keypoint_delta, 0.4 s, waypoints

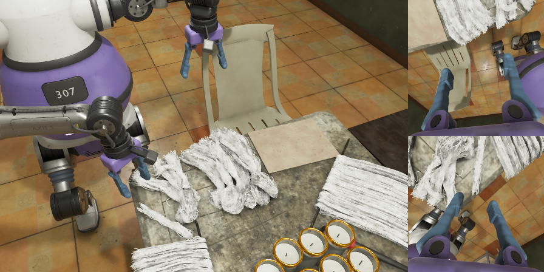R -175 648 441, 13 99 -9, -61 1 -79, 50. L -2 495 711, 0 100 0, -93 0 -37, 100. Camera 1500, 0 73 68, 100 0 0

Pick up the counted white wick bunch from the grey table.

R520616484504499501518497491 L500500500
